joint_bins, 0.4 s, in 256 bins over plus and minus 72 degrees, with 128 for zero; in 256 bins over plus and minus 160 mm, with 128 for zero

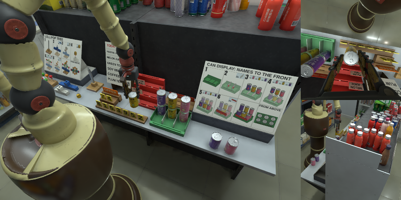R joints -2 14 25 121 2 21 -32, 444 20 1059, -1 1 -100, -54 84 1, 50. Torso joints 412. Base. Camera 33 -592 1702, 48 54 -69, 70 -71 -6

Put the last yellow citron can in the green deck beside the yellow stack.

148 134 126 119 128 133 126 87 128 128 128 128
